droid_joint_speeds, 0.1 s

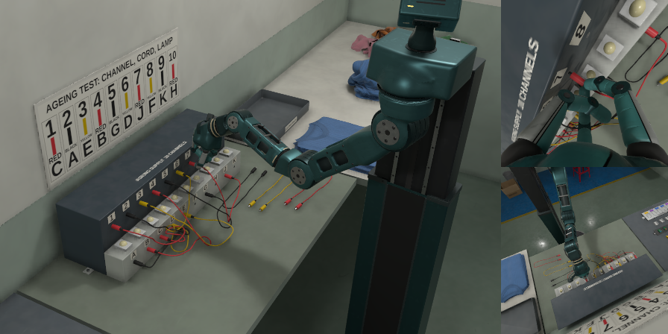R joints 98 41 68 17 -50 162, 32 -649 934, 5 -35 -93, -11 93 -36, 14, tips 0 29 104, 7 4 148, -7 4 148. Torso joints 676. Base. Camera 1359 444 2009, -70 -47 -53, -57 82 3

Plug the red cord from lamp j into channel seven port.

[0.06, -0.47, 0.51, 0.35, 0.56, -0.27, 1.00, 0.000, 0.000, 0.000, 0.000, 0.000, 0.000, 0.000, 0.000, 0.000, 0.001, 0.000, 0.000, 0.00]
